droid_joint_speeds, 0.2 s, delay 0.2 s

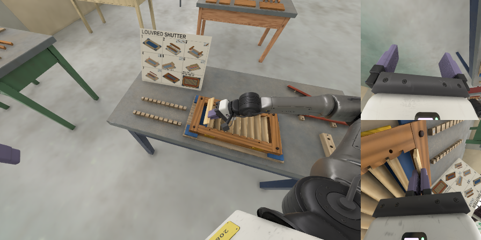R joints 66 91 -86 133 -108 32 -84, 399 -339 90, 52 44 -73, 55 47 69, 5. L joints 117 56 -103 102 107 -97 45, 500 323 290, 0 0 -100, 0 -100 0, 94. Torso joints 310. Base. Head -33 60. Camera 216 -37 591, 42 -27 -87, -55 -84 0

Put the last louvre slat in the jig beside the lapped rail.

[0.03, 0.01, -0.18, -0.05, -0.04, -0.12, -0.07, 1.00, -0.02, 0.01, -0.01, 0.02, -0.01, 0.02, 0.01, 0.00, 0.010, 0.000, 0.000, 0.00, 0.00, 0.00]
